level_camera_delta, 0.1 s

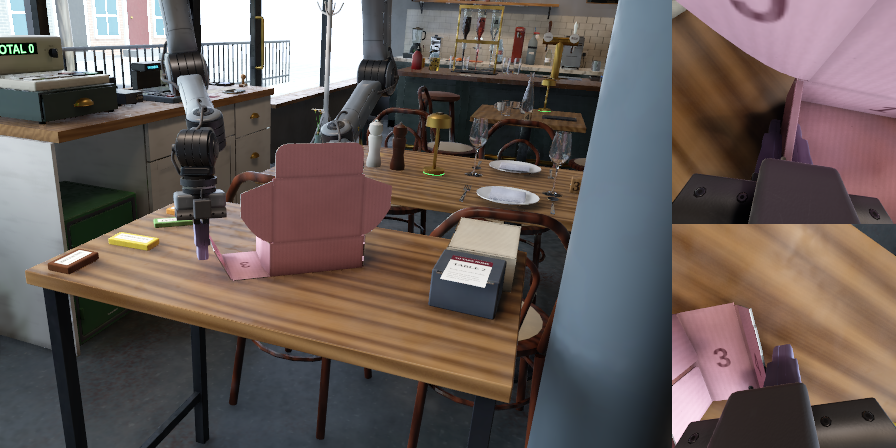R -246 448 1032, 5 99 -13, -94 0 -34, 0. L 62 464 1120, 18 85 -50, -94 0 -34, 10. Camera 1305, 2 34 94, 100 -5 0

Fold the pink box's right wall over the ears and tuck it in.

R514500505500501500500 L501503499497500499495
